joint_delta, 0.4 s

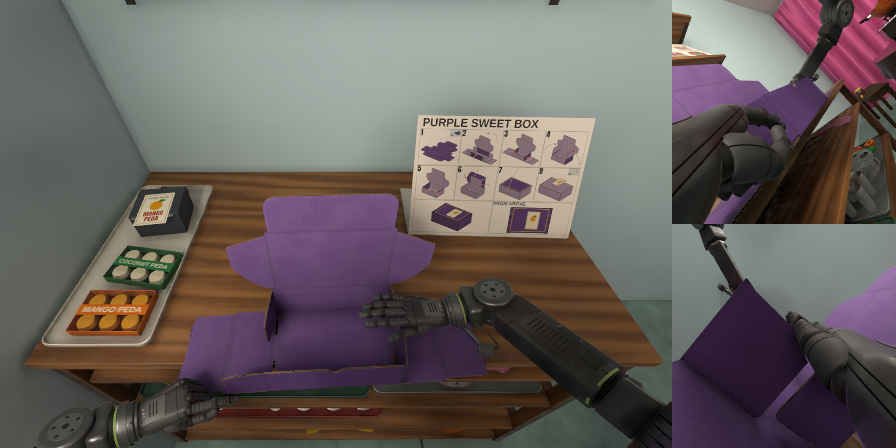R joints 21 42 -44 82 125 -65 -96, 407 -115 862, -8 59 -80, 1 80 60, 25, tips 48 87 62, 22 121 82, 3 129 85, -15 122 82, -34 104 69. L joints -31 37 2 100 124 -61 -109, 287 212 839, 25 -62 -74, -28 69 -67, 0, tips 28 -66 79, 24 -93 102, 5 -34 54, -8 -31 50, -18 -32 46. Torso joints 800. Base. Camera 128 1 1472, 70 -1 -72, -1 -100 0

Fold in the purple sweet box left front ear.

R490489503482500497467507t505493506i500500500m500500500r500499500l500499502 L631558389547347631712500t500500500i500500500m500501501r500500500l500500500 T499 B500500500
